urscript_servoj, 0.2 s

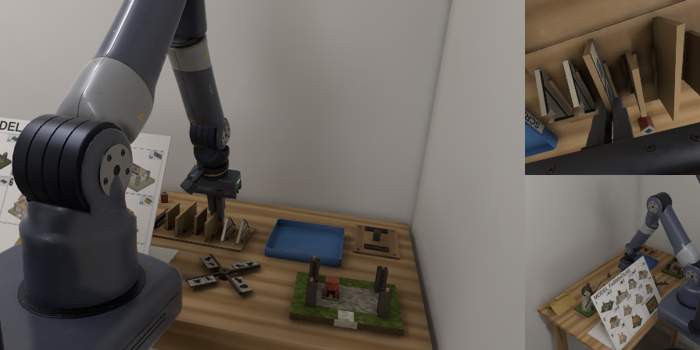R joints -1 50 99 4 15 -7, 534 10 864, 29 2 -96, -7 100 0, 5. Torso joints 565. Base. Camera -396 -392 1305, 90 29 -32, 32 -94 6
servoj([-0.0114, 0.8652, 1.7248, 0.0769, 0.2544, -0.1306])
rq_move(242)
set_torso([0.565])
set_base([0.000, 0.000, 0.0000])

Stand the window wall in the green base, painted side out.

servoj([-0.0118, 0.8589, 1.7245, 0.0742, 0.2610, -0.1274])
rq_move(255)
set_base([0.000, 0.000, 0.0003])
